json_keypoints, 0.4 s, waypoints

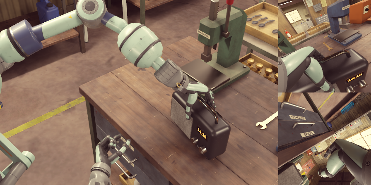R 484 250 885, 43 87 24, -81 49 -33, 26, tips 15 19 125, 15 75 125, 6 43 74, -10 40 66. L 723 410 960, 23 -11 -97, -65 -75 -7, 89, tips 15 7 124, 21 -101 126, 3 -94 126, -13 -94 122. Camera 806 -470 1775, -26 72 -65, 94 34 0
{"right": {"points": [432.2, 145.8, 855.8, 502.5, 238.8, 892.4, 465.7, 261.3, 877.5], "thumb": [15.0, 18.5, 124.5], "index": [15.0, 74.8, 125.4], "middle": [6.2, 43.5, 74.1], "ring": [-10.0, 40.4, 66.0]}, "left": {"points": [695.7, 423.3, 1075.9, 687.4, 369.0, 956.0, 758.8, 451.3, 963.5], "thumb": [14.7, 6.7, 123.8], "index": [21.1, -101.2, 125.7], "middle": [3.3, -93.8, 125.6], "ring": [-12.8, -94.1, 121.5]}}

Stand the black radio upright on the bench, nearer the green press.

{"right": {"points": [432.1, 145.7, 855.9, 502.5, 238.5, 892.6, 465.4, 261.2, 877.7], "index": [14.6, 74.8, 125.3], "middle": [6.1, 43.6, 73.7], "ring": [-9.9, 40.4, 66.1]}, "left": {"points": [696.0, 423.6, 1090.8, 685.2, 366.9, 970.7, 761.1, 454.2, 978.7], "thumb": [14.5, 12.1, 122.9], "index": [21.1, -102.6, 125.6], "middle": [3.2, -103.6, 125.6], "ring": [-12.8, -102.7, 121.5]}}
